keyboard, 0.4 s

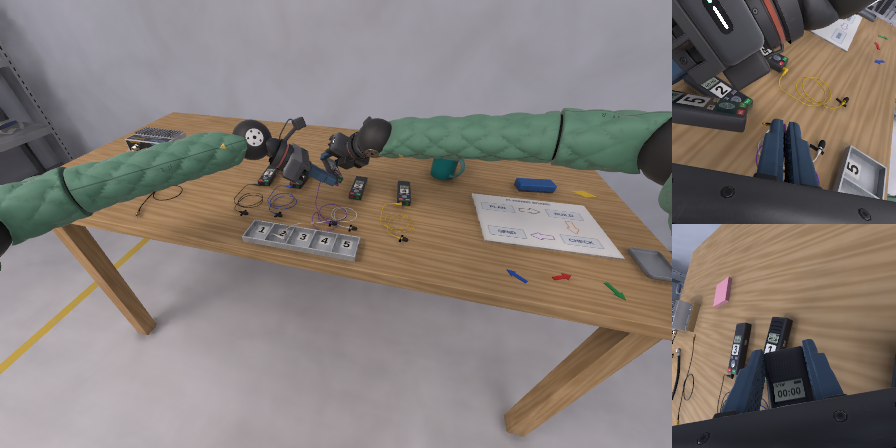R -15 389 770, -53 57 62, 82 54 20, 37. L -14 376 633, 84 54 7, 13 -8 -99, 4. Camera 478, 0 64 77, 100 0 0

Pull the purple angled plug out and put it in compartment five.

R> x10 L> s3 x4
